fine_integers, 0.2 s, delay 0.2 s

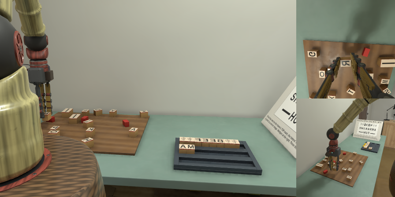R 658 72 80, 0 -1 -100, 99 -17 0, 33. Base. Camera -392 -195 386, 96 -14 -25, -14 -99 0
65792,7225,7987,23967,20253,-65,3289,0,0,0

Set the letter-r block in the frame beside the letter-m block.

60807,-1425,9072,18711,25302,-77,2406,20,14,1
